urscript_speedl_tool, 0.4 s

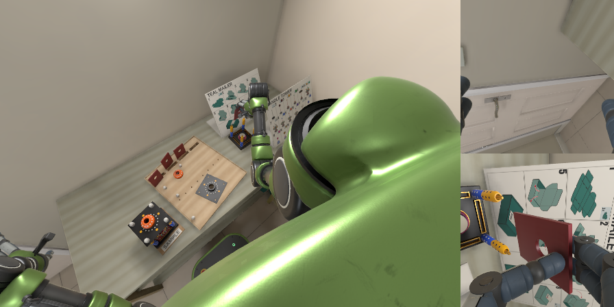R 64 668 702, -39 70 60, -49 -71 51, 0, tips 0 15 131, 12 27 148, -12 28 148. L -642 600 37, -79 47 39, 43 88 -21, 126, tips 0 75 145, 12 -74 147, -12 -74 147. Base. Head -40 57. Camera 901, 0 84 54, 100 0 0

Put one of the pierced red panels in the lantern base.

speedl(in_tool([0.002, -0.124, 0.156, 0.26, 0.12, 0.10]), a=5) # right
rq_move(255) # right
set_thumb([0.000, 0.000, 0.000]) # right
set_index([0.000, 0.000, 0.000]) # right
set_middle([0.000, 0.000, 0.000]) # right
speedl(in_tool([0.000, 0.000, 0.000, 0.00, 0.00, 0.00]), a=5) # left
rq_move(0) # left
set_thumb([0.000, 0.000, 0.000]) # left
set_index([0.000, 0.000, 0.000]) # left
set_middle([0.000, 0.000, 0.000]) # left
set_base([0.000, 0.000, 0.000])
set_head([0.00, 0.00])
